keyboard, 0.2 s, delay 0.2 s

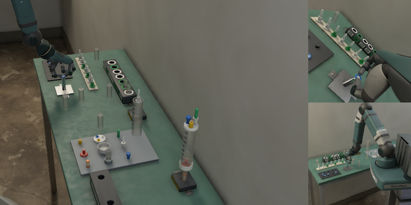R -323 912 1516, -1 100 0, 92 0 40, 5, tips 18 32 107, 18 60 108, 7 45 63. Base. Camera 980, 3 56 83, 100 -6 0

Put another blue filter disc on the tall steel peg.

> z9 thumb 0 -5 0 index -1 6 0 middle 0 -1 2
